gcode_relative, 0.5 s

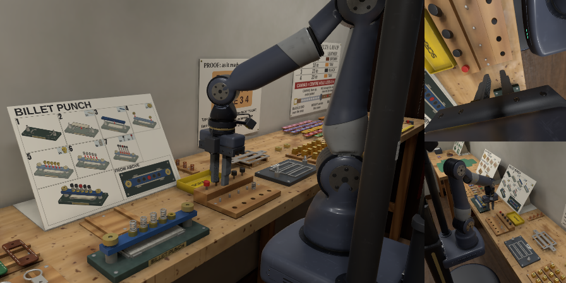R 311 140 93, 0 1 -100, -100 -1 0, 23. Base. Camera -239 779 413, 65 -72 -26, -74 -68 3

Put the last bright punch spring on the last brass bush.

G91 G1 X8.1 Y-114.3 Z-13.8 A0.0 B0.3 C0.3 S23.3
